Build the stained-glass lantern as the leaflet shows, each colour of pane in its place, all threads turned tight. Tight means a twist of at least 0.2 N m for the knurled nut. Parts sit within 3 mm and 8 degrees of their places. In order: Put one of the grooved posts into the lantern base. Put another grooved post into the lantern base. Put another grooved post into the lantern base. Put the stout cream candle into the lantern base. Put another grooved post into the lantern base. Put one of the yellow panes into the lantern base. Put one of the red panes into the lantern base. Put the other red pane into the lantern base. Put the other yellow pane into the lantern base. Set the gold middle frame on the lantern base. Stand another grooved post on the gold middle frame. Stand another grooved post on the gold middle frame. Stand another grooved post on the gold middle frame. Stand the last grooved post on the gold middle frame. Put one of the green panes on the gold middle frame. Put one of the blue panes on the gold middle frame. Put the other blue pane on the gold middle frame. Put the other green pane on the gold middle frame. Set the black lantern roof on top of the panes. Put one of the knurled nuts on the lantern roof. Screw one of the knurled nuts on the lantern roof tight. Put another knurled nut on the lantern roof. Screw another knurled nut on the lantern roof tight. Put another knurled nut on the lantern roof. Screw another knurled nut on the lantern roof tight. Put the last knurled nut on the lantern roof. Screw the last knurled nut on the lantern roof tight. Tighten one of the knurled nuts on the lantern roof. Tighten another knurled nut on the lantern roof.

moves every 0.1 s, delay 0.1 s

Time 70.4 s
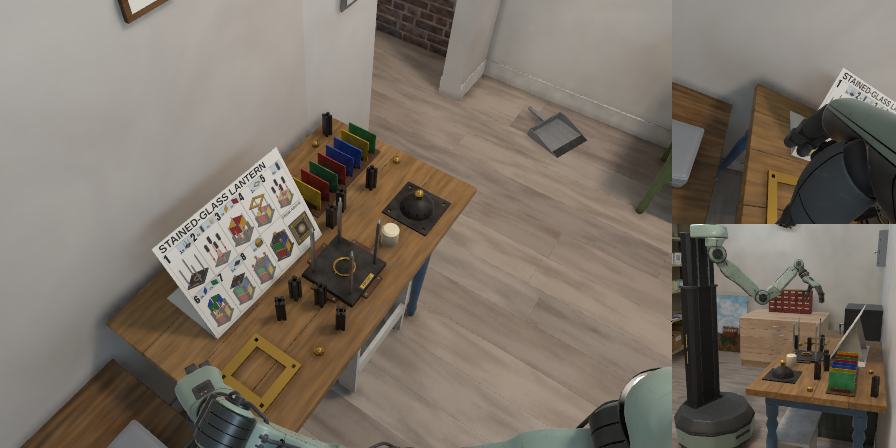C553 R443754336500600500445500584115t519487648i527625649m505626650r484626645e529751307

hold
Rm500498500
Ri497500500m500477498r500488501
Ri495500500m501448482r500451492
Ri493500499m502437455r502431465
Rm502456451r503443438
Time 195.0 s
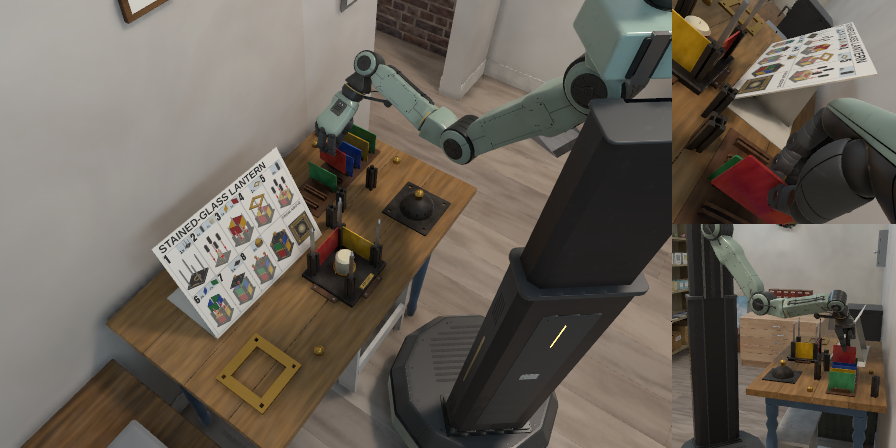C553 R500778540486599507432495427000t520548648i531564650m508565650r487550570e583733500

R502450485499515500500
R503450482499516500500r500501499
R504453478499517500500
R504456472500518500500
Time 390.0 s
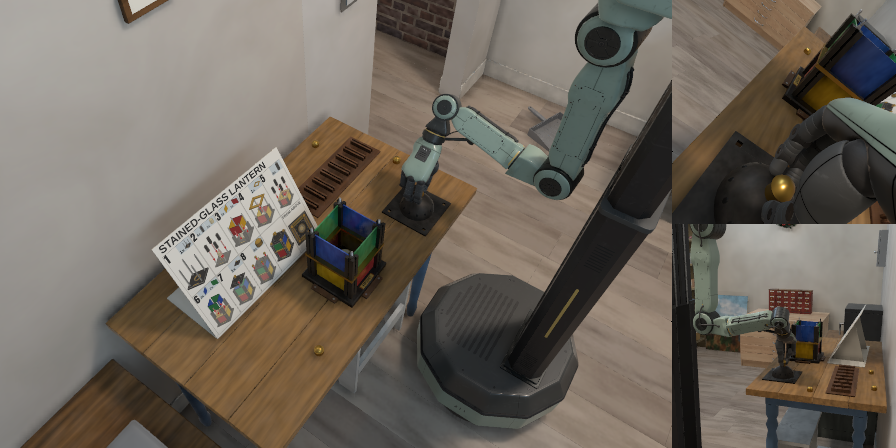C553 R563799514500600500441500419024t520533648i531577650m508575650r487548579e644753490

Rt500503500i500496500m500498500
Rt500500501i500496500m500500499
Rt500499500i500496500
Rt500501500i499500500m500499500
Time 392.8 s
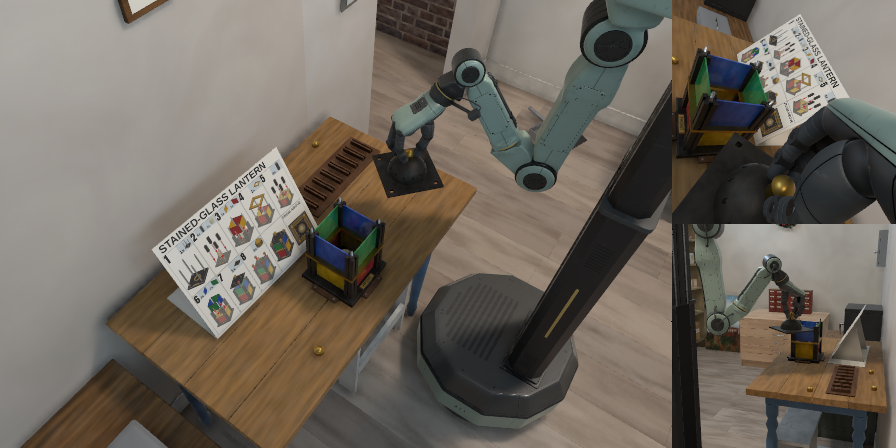C553 R548746502501600500402501480015t520537648i531570650m507571650r487552567e632753496

R465484479500517501500
R461489477500518501500
R459493475500518501500
R462495471500517500500
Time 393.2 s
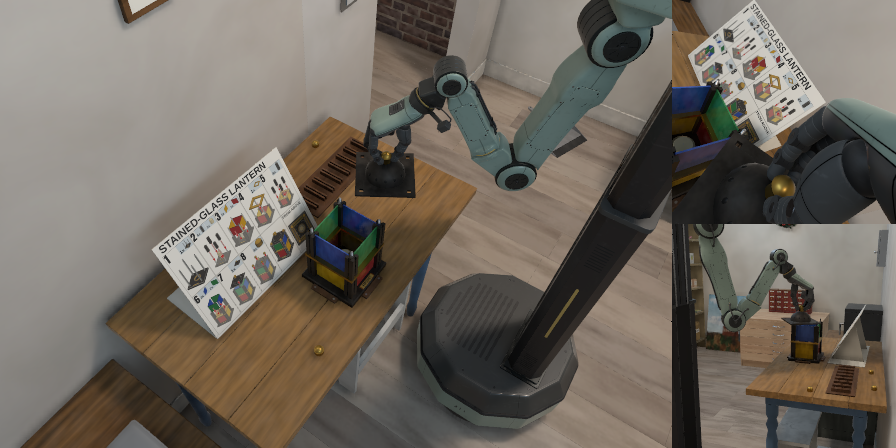C553 R531740492500600500400500508015t520537648i531570650m507571650r487552567e616751495

R467496467500517501500
R475496461500518501500
R484497456500518501500
R487501456500517501500
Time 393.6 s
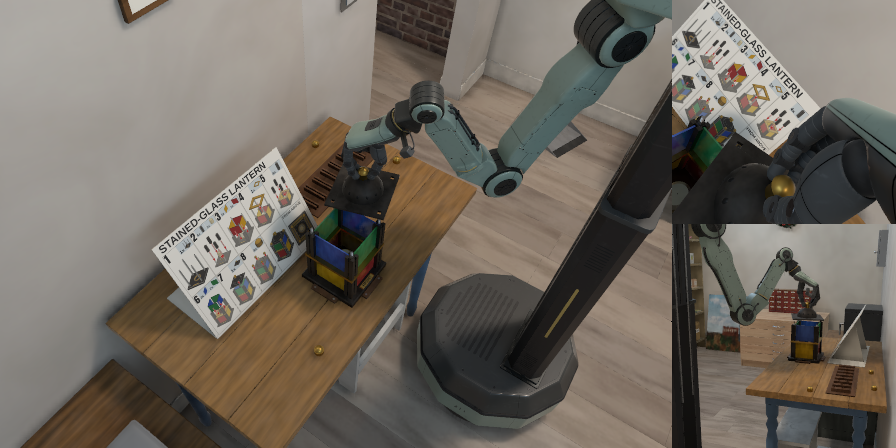C553 R518738476501600500406501535015t520537648i531570650m507571650r487552567e603746485

R485506461500516500500
R483509470500513500500
R484510480500509501500
R489507488500506501500
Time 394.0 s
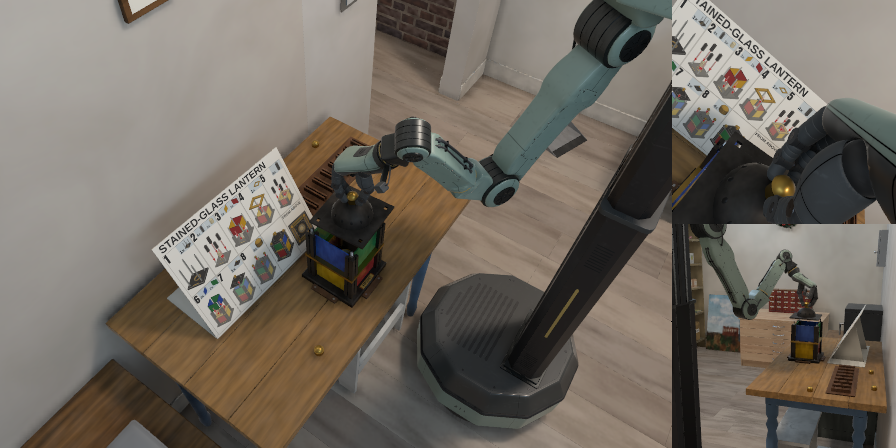C553 R511742460500600500417500555015t520537648i531570650m507571650r487552567e597742474

R494504493500504500500
hold
R500499500
hold
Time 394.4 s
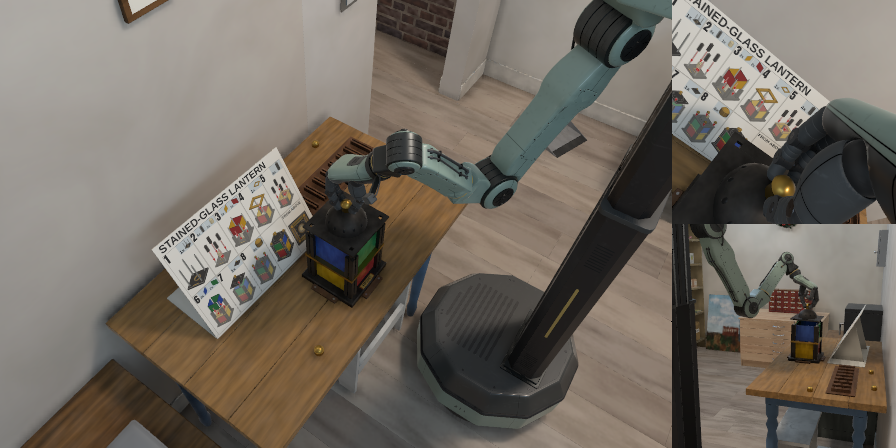C553 R508744457500600501420500560015t520537648i531570650m507571650r487552567e595741472

hold
R501500501499499500500i498491497m500490495
R501502501499498501500
R500503502
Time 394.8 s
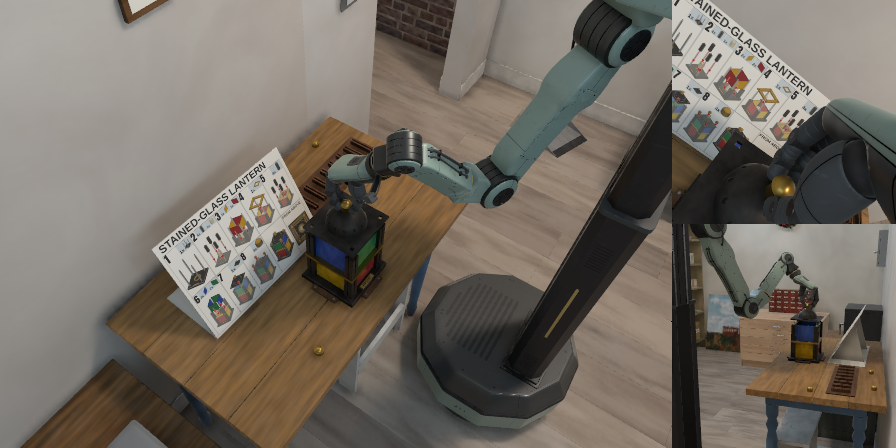C553 R508745457500600500419500559015t520537649i531570650m508571650r487552567e596741472

R500504501
R500504500
R500504500
R500504500
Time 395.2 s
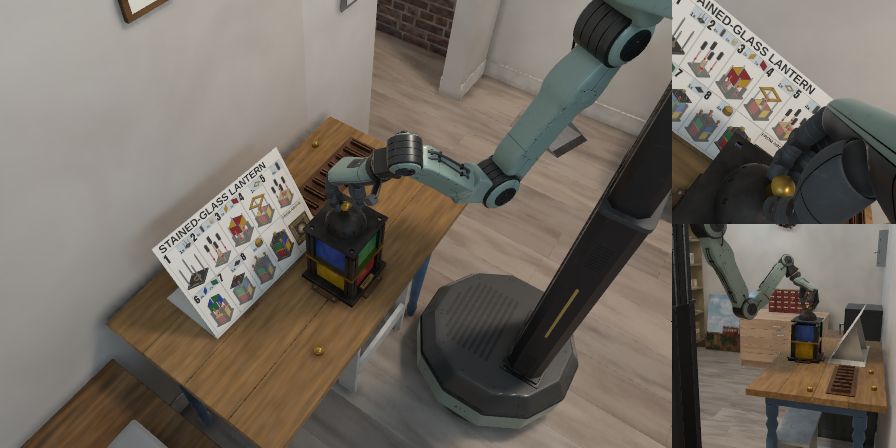C553 R508747458499600500419500558015t520537649i531570650m508571650r487552567e597742473

R501504501
R501504501
R501504500
R500504500
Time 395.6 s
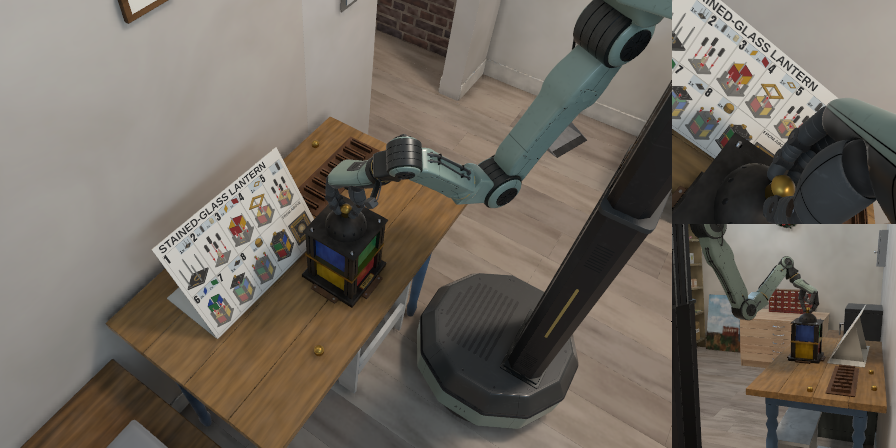C553 R508750458499600500419500558015t520537649i531570650m508571650r487552567e598743474

R500502500
R500500500
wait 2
R500501500t500510497i499495498m500494497
Rt500501500i500499500m500499500
Rt500499500i500501500m500501500
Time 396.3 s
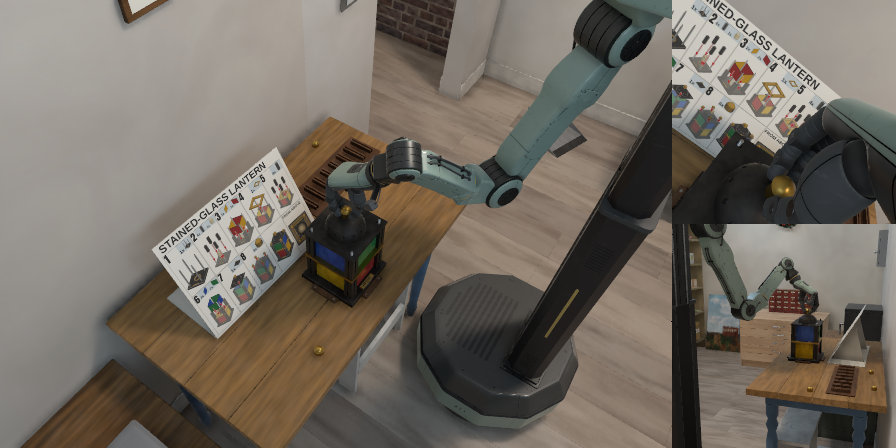C553 R508751458499600500419500558016t520535649i531570650m508571650r487552567e599743474

Ri500501500
Rt500500499i500501500m500501500
Rt500499500i500501500m500501500
Rt500496500i500505500m500505500
Rt500492500i500510500m500511499r500498505
Rt500491500i500512500m500513500r500498506
Rt500495500m500508500r500499506
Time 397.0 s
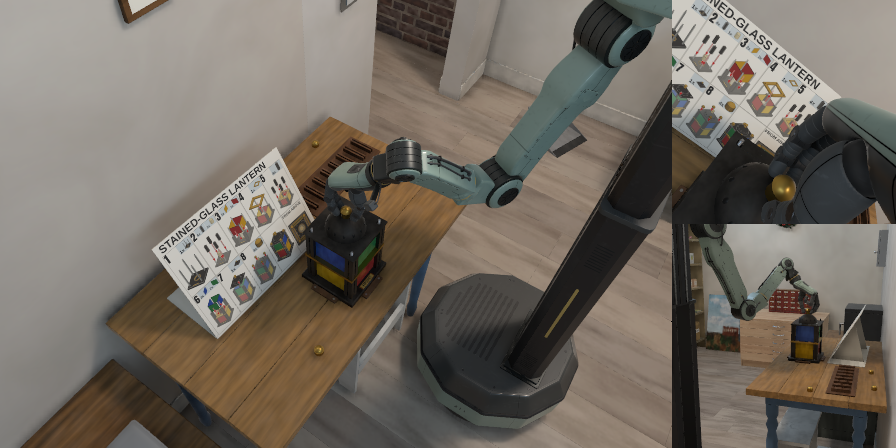C553 R508751458499600500419500558028t519530649i531577650m508578650r487551568e599743474

Rt500499500r500499507
Rt500501500r500499506
hold
hold
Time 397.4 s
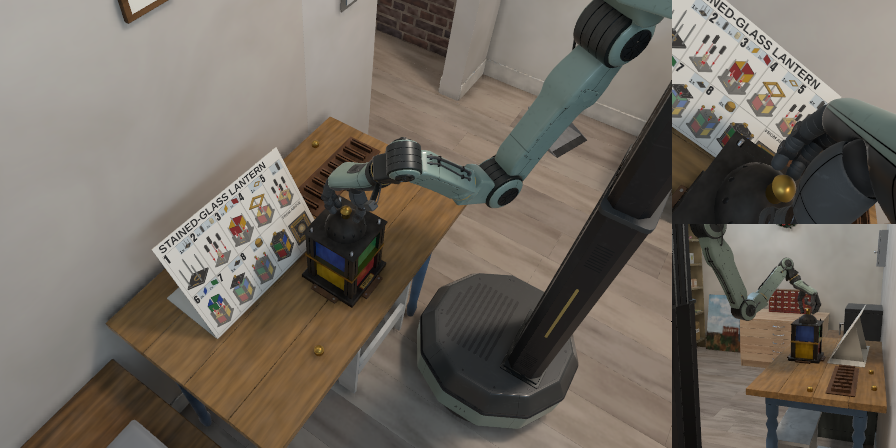C553 R508751458499600500419500558041t519526649i531585650m508586650r487549578e599743474

R500496500r500500501
R500491500
R500485500
R500480500
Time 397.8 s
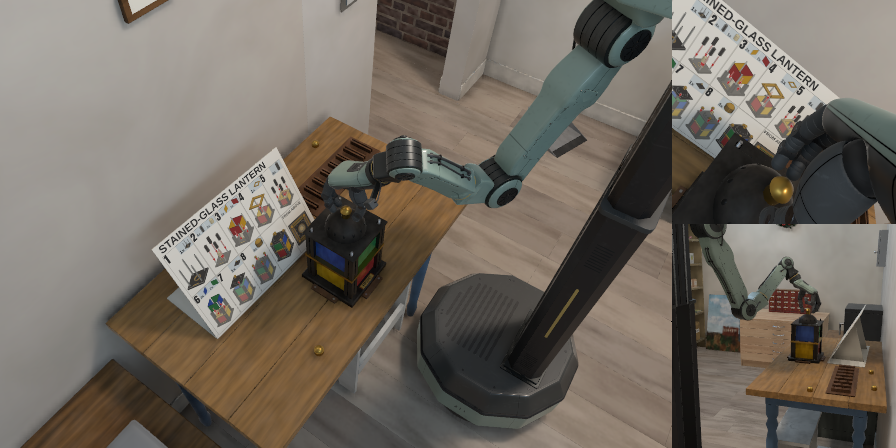C553 R508749458499600500419500558040t519526649i531585650m508586650r487549579e598743474

R500479500
R501481500
R500486500
R500492500
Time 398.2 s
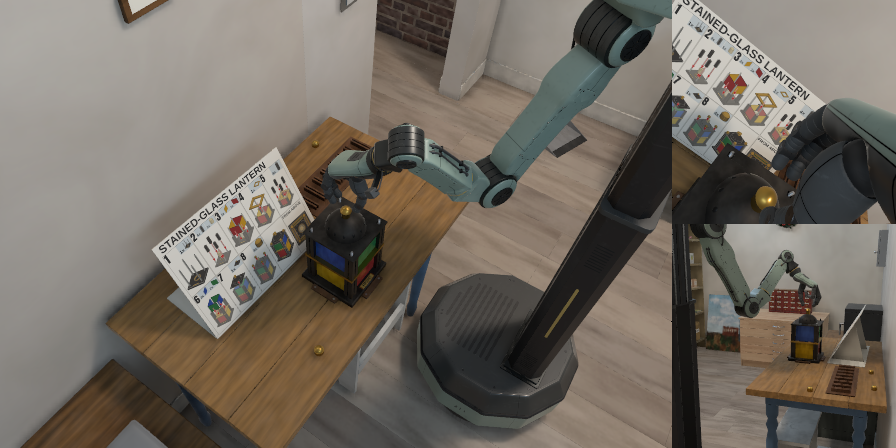C553 R508740458499600500419500558040t519526649i531585650m508586650r487549580e594740472

hold
hold
hold
Rt500499500i499502500m500499500
Rt500491502i498512502m499491496
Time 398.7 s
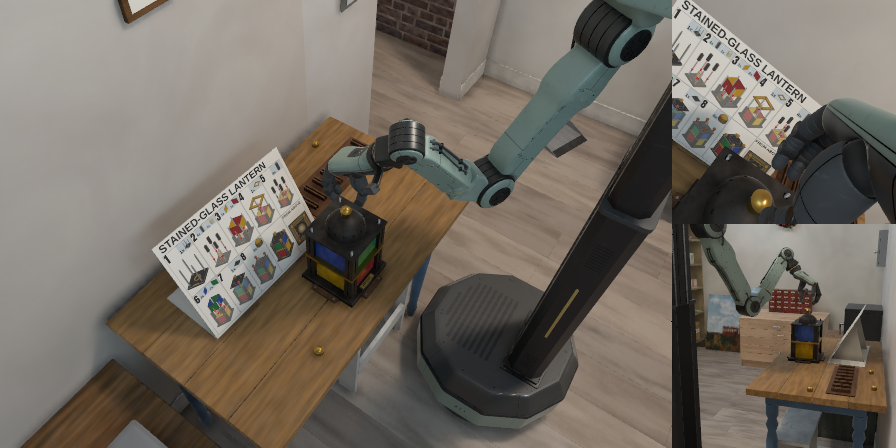C553 R508738458499600500419500558040t519526649i531585650m508586650r487549580e593739471

Rt500478502i495522502m498471473
Rt500468500i493528500m499471455
Rt501475498i493525497m497483456
Rt500483497m500496473
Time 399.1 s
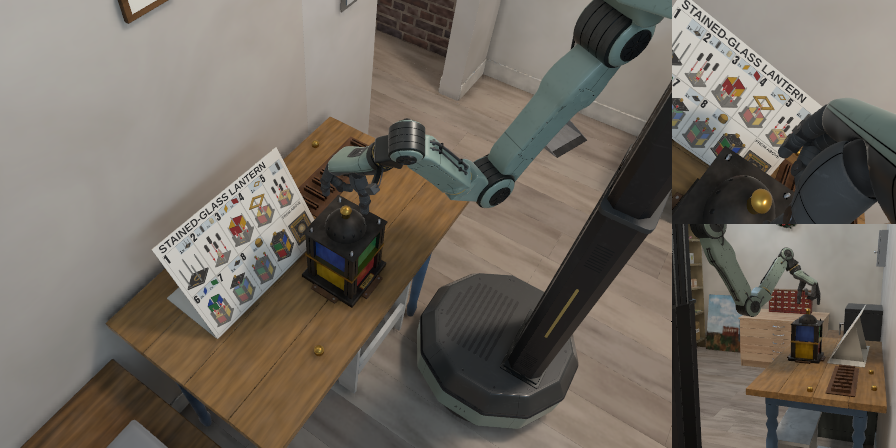C553 R508739458499600500419500558066t519499650i526613652m506555612r487549580e593739471

Rt500492498i496508497m502498486
Ri497503499m502499492
Rm501499496
hold
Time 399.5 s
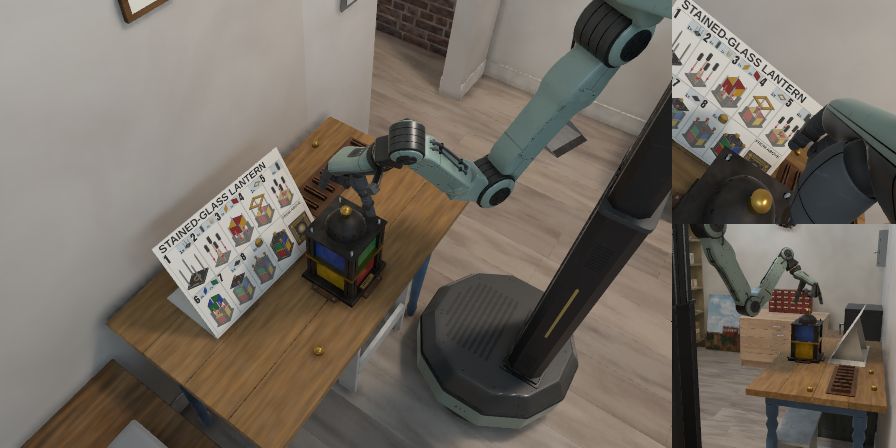C553 R508739458499600500419500558082t519488648i520625648m508553590r487549580e593739471

hold
R499501497500499500500t500503501i500492502
R498504493500497500500t500506501i500489501
R496508487500496500500t500509501i500489501
R493512480500495500500t500510500i500491500
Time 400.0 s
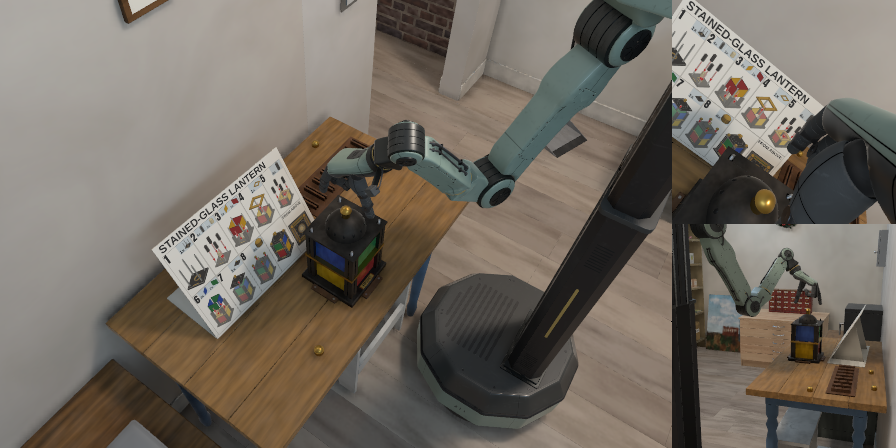C553 R508739456500600500417500556075t520490648i520617650m508552590r487549580e593739471

R491516472500492500500t500510500i500491500
R490519467499490500500t500510500i500490500
R489520465499490500500t500510500i500490500
R488521463500490500500t500511500i500490500
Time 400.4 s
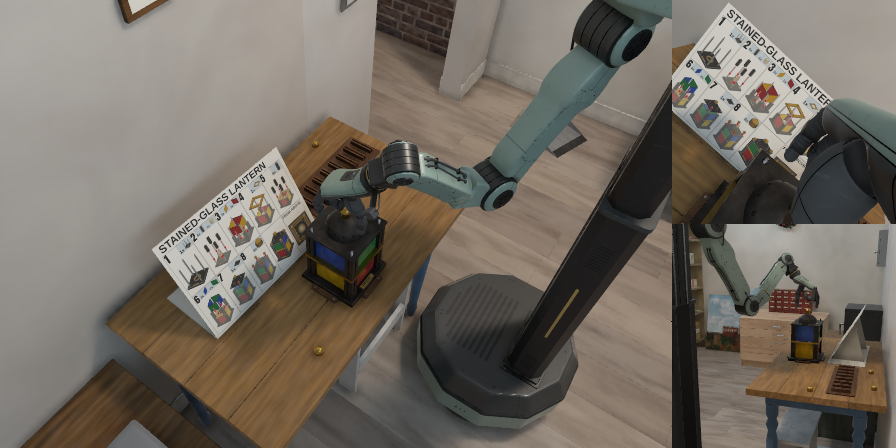C553 R504746445500600500412500547056t520504649i520604650m508552590r487549580e594739468

R488522463499490501500t500510500i500490500
R489522463499489501500t500510500i500490500
R489523465499489501500t500510500i500495500
R489525466499489501500t500510500i500495500
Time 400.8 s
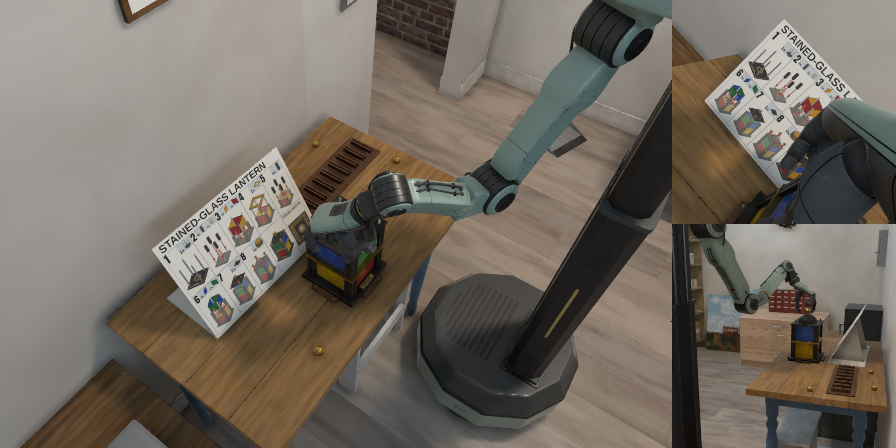C553 R499756428501600500405501532036t520517649i520591650m508552590r487549580e593737464

R490529469499489501500t500500499i500496500m500500499
R491532471499488501500t501505499i501489499m500500497r500500498
R492535475499488501500t500501500i500498500m500501500r500499500
R494537479499488501500t499503500m500500501r500500501
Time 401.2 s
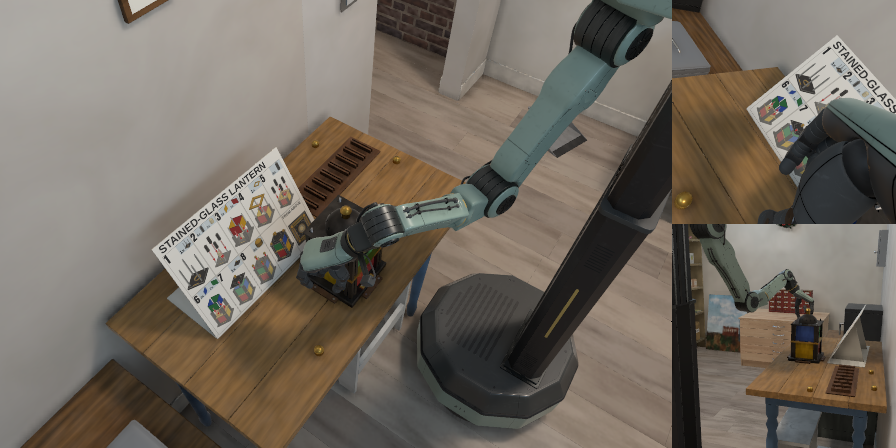C553 R495769414501600500401501515026t520523648i520585650m508552588r487549579e592736461

R495540483499488501500t499501500r500500501
R496541487499488501500t500501500
R498539492499489501500
R499535496499491501500
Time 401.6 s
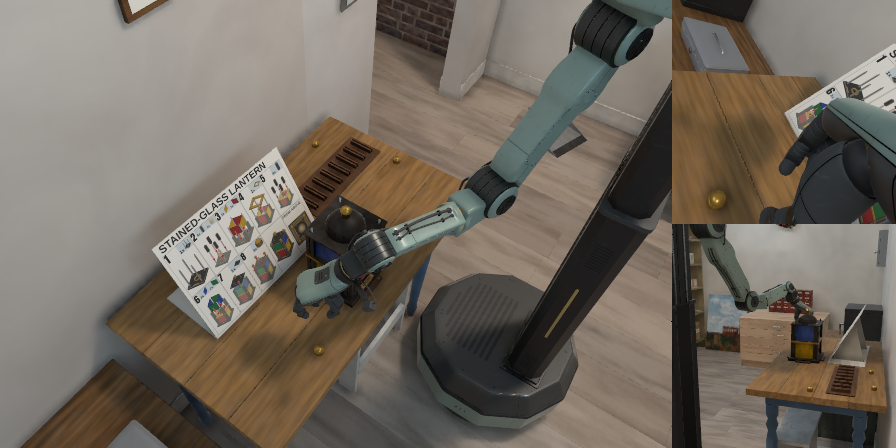C553 R492786406501600501400501497024t519526648i520585650m508552589r487548580e592735460

R499529498499493501500
R499522500499495501500
R500515501499497500500
R501509501499498500500
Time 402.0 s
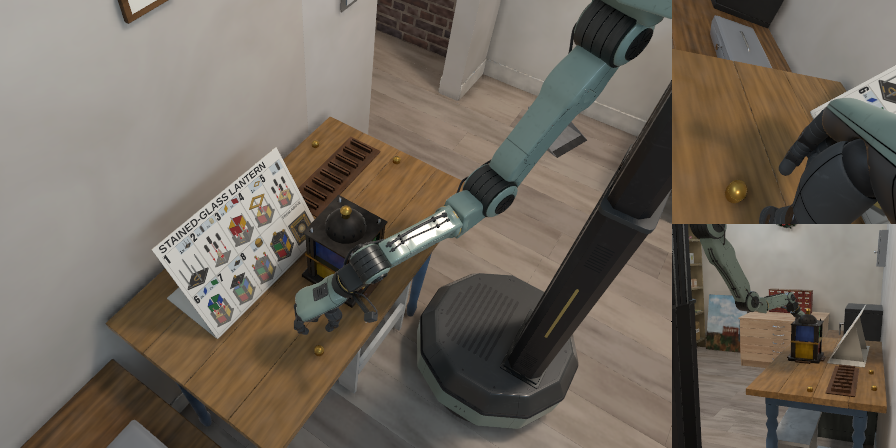C553 R492800404500600500401500486023t519526648i520585650m508552589r487548580e592736461

R500504500
hold
hold
hold
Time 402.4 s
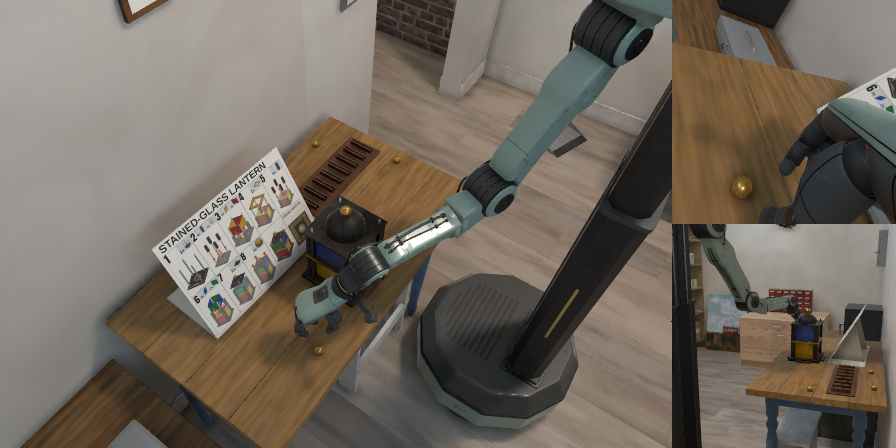C553 R492802404500600499401500484023t519526648i520585650m508552589r487548580e592736462

R501502498
R501505494
R501509488
R502513485501500501500
R502515487
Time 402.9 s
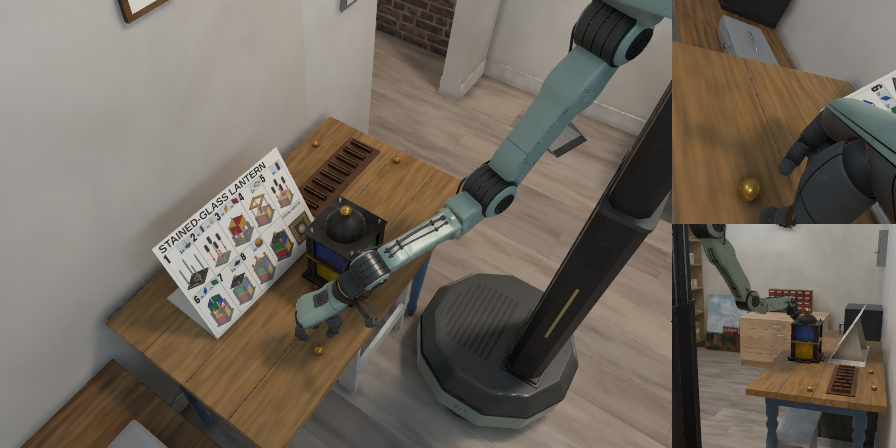C553 R492805402501600499401501484023t519526648i520585650m508552589r487548580e591734460

R501515492
R500511496
R500507500
R501504501
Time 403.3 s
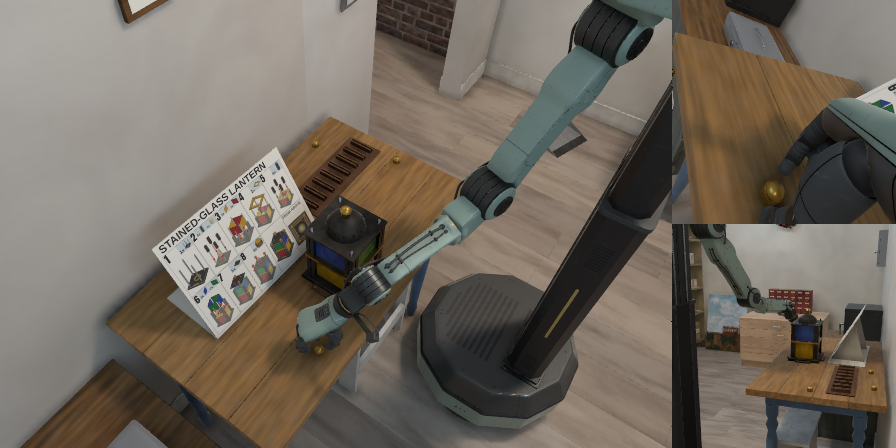C553 R492811397500600500401500484023t519526648i520585650m508552589r487548580e589732456

hold
hold
Rt500501500i500498500
R500500500t500504500i500494500
Rt500508500i501491500
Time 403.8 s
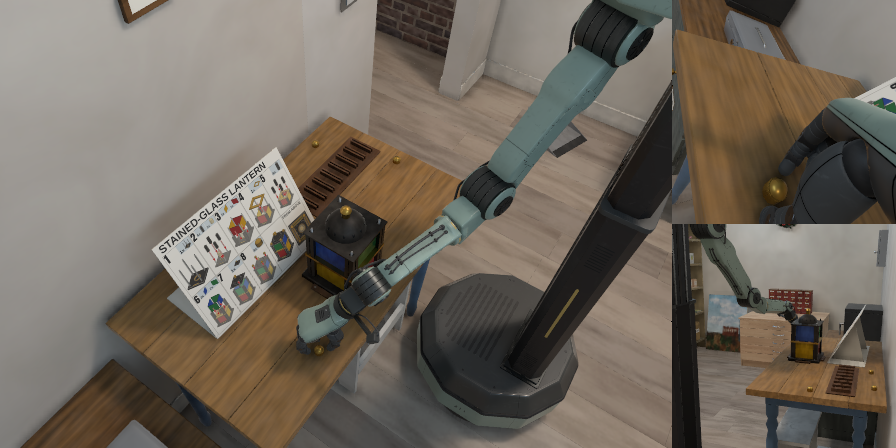C553 R493812398500600500401500484022t520527648i520584650m508552589r487548580e589732456

Rt500510500i501490500
Rt500510500i501489500
Rt500510500i500497500
Rt500502499i500495498
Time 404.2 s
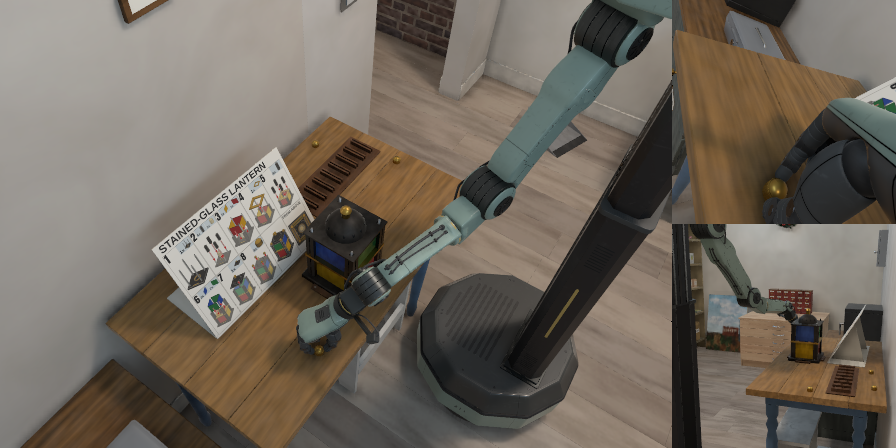C553 R493812397500600500401500484010t519535649i521575651m508552589r487548580e589732456

Rt501506497i501491496m500500497r500500497
Rt501509496i502485495m500500496r500500496
Rt501511497i502488497
Rt501513497m500500496r500500497
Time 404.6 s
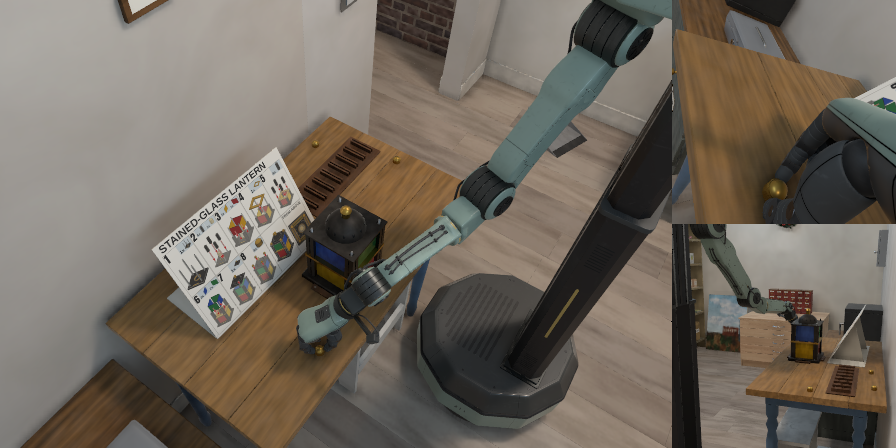C553 R493812398500600500401500484009t519535648i521573650m508553586r487549576e589732456

Ri502489497m500500496r500500497
Rm500500496r500500497
R500499500t501512497m500500496r500501497
R500494501m500500496r500501497
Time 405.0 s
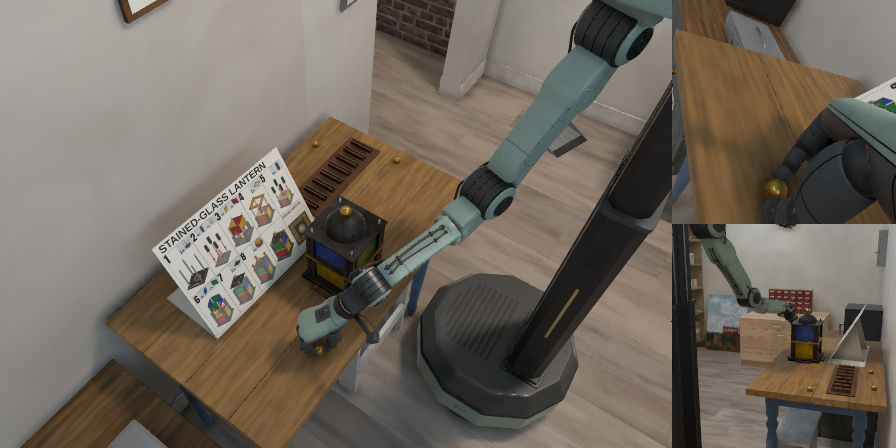C553 R493812397500600500401500484009t519535648i521574650m508553581r487549573e589732456

R501487502500499500500
R503477506500498500500m500501497r500501497
R505467510500497500500
R507461513500496499500
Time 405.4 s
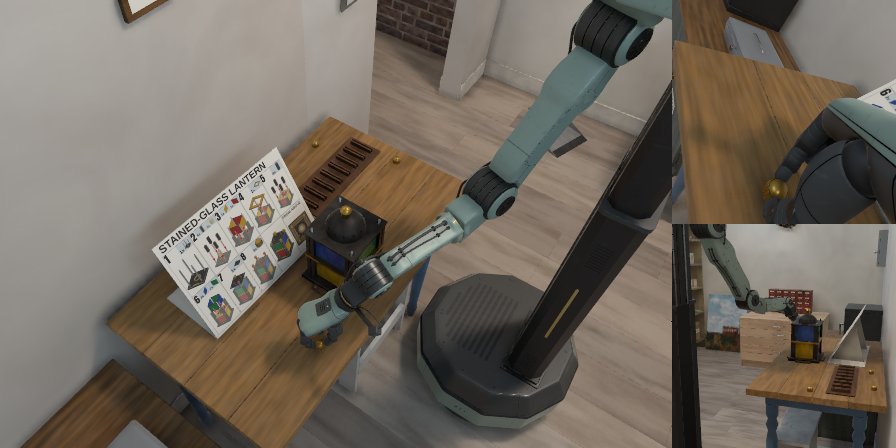C553 R493804399499600500402499482009t519535648i521574650m508553577r487550569e591734459

R508459516500495499500m500500499r500501499
R509458519500495499500
R511456522500495499500
R513456525501495499500
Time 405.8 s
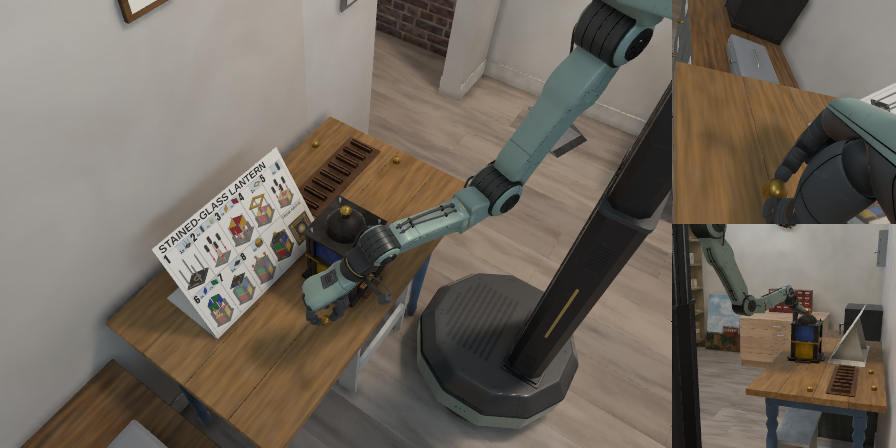C553 R497786407499600499403499475009t519535648i521574650m508554576r487551568e596739465

R513457527501495499500
R514458528500495499500
R515459530500495499500
R515462531501495499500
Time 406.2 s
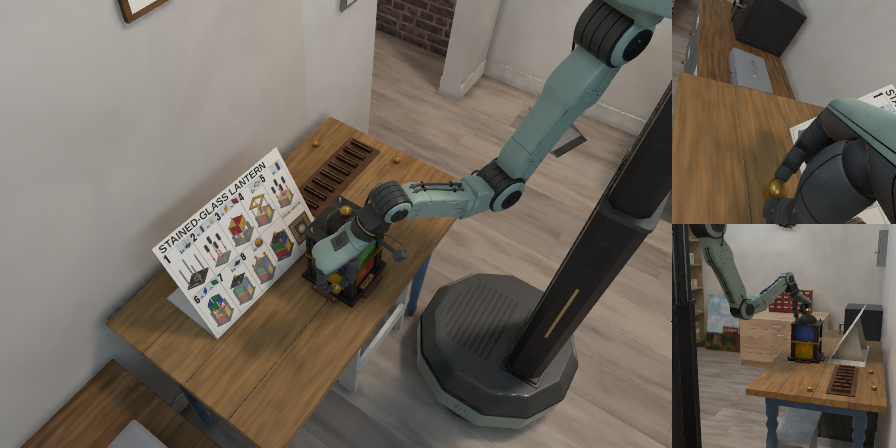C553 R504767419499600499405499467009t519535648i521574650m508554576r487551568e600743471

R515464531501495499500
R514478530501495499500
R513495527501495499500
R510504520
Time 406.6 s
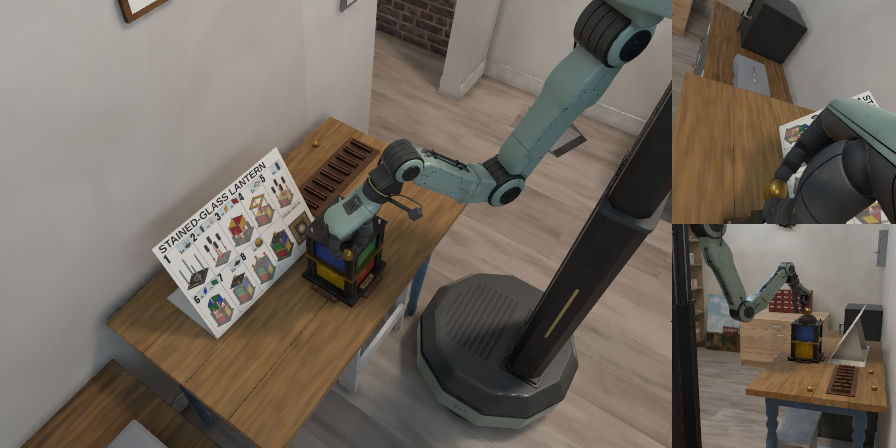C553 R510755432499600500408499460009t519535648i521574650m508554576r487551568e602745477

R506506512500498499500
R502505506500499499500
hold
R500500500
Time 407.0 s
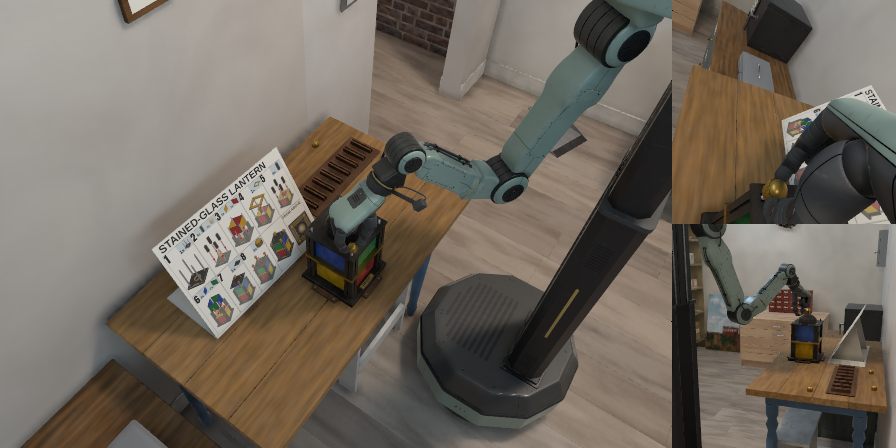C553 R512757437500600500409500458009t519535648i521574650m508554576r487551568e605746480

Rt502512497
hold
R500501500
R500504500
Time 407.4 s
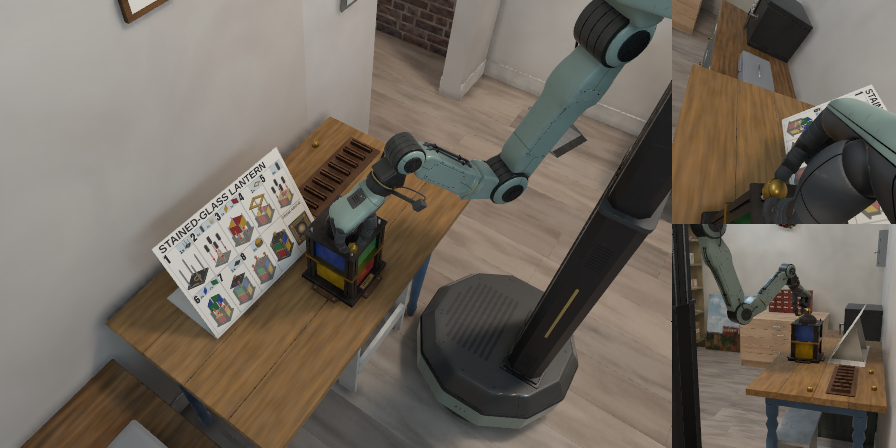C553 R512757437500600500409500458009t520535648i521574650m508554576r487551568e605746480

R500506500
R499505500
R500505500
R500505500
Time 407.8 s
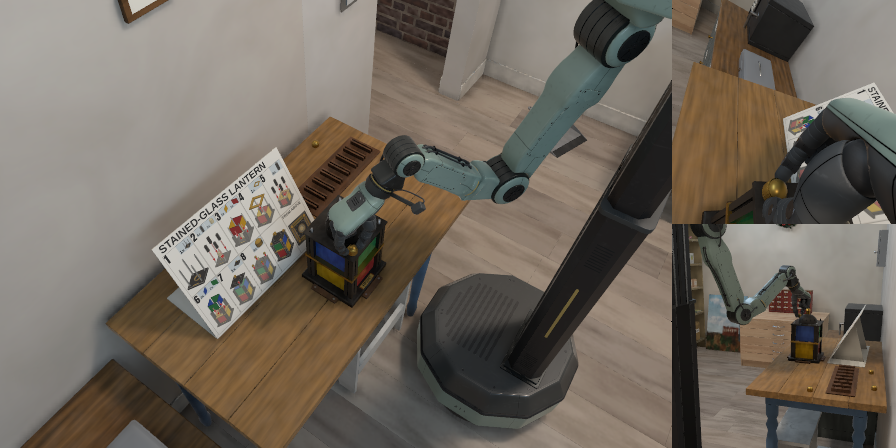C553 R512759437500600500409500458009t520535648i521574650m508554576r487551568e606747481

R500506500
R501505500
hold
hold
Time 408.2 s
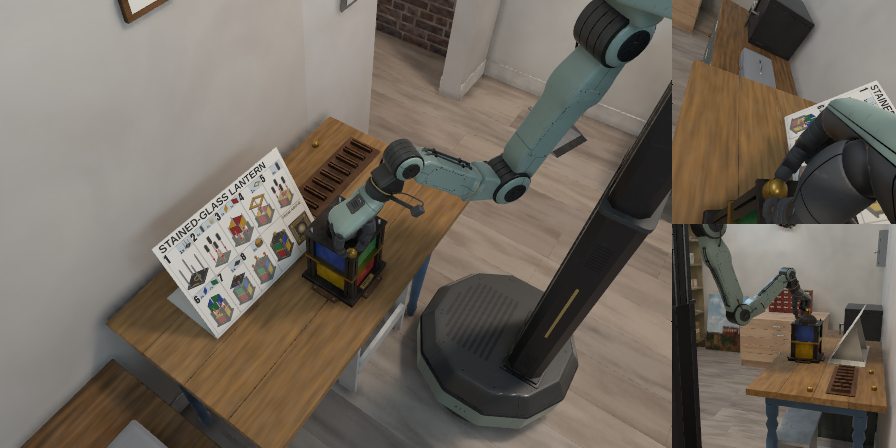C553 R512761437500600500409500458009t520536648i521574650m508554576r487551568e607747481

Rt501506499i501494499m500500501r500500501
Rt500497500i500503500m500500502r500499502
Rt499495500i501504500m500500503r500499503
R500501500t494497500i505502500m500500503r500499503
Rt488501500i511498500m500500503
Rt485506500i514494500m500500503r500500502
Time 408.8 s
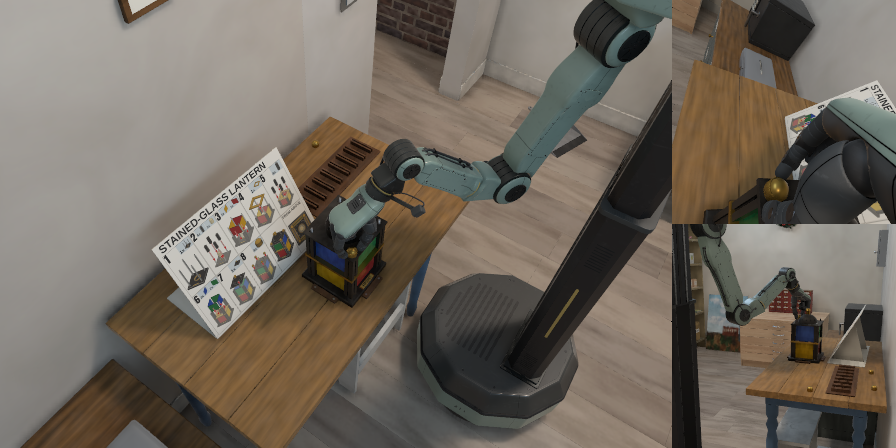C553 R512761437500600500409500458015t518532648i523578651m508554579r487550571e607747481

Rt488508500i512492500r500500502
Rt496509500i505492499
Rt503509499i497491498m500500501r500500501
Rt508510499i494491498r500500501
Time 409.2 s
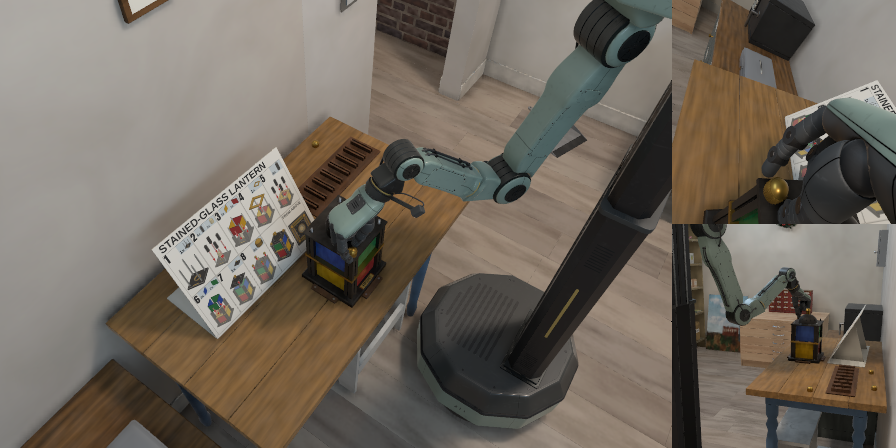C553 R512761437500600500409500458003t502540648i539570651m508554582r487550573e607747481

Rt508505500m500500501
Rt508504500i496494498
Rt508504500i495495498m500500501r500500501
Rt510503499i494496497
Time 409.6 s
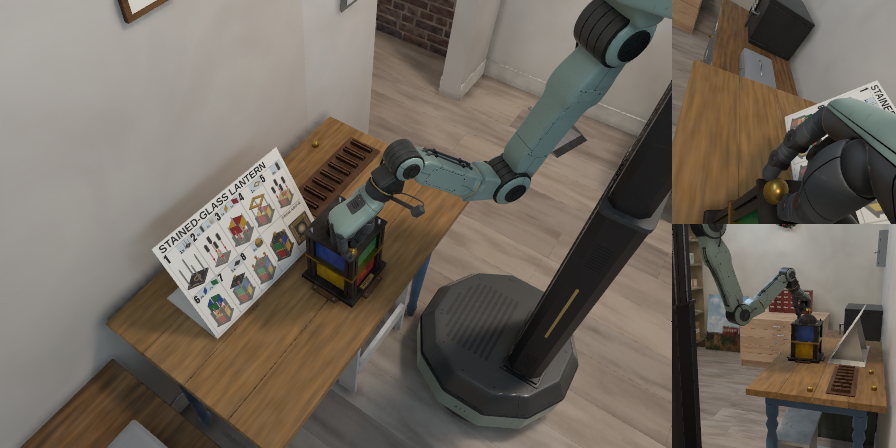C553 R512761437500600500409500458000t506543648i535567651m508553583r487550574e607747481

Rt511504498i493495497
Rt512504498i493495497
Rt512506498i493494498
Rt511507498i494492498m500500501
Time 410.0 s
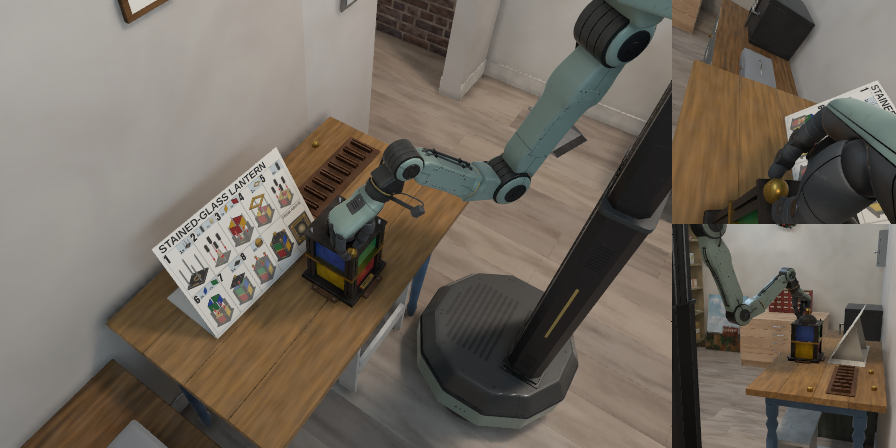C553 R512761437500600500409500458006t512538648i529573651m508553583r487550575e607747481

Rt509509498
Rt504500500i497500500
Rt502497499i498503499
Rt501496499i499504499
